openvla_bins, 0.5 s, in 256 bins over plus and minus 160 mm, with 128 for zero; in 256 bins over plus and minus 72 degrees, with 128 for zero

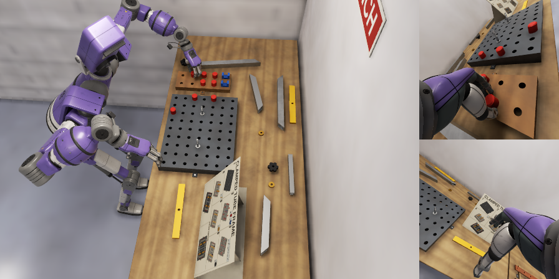R -242 67 1375, 2 57 82, 100 6 -7, 96, tips 15 -12 123, 21 106 124, 4 106 125, -13 107 122. L -91 -370 2059, 2 57 82, -64 -63 45, 35, tips 15 -22 124, 24 -71 125, 6 -71 125, -10 -41 66. Base. Camera 1529, -2 -57 -82

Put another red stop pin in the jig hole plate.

128 128 128 128 128 128 255 128 128 128 128 128 128 128 128 128 128 128 128 128 129 129 128 128 128 25 128 123 128 128 135 128 128 132 127 128 128 128 128 128 128
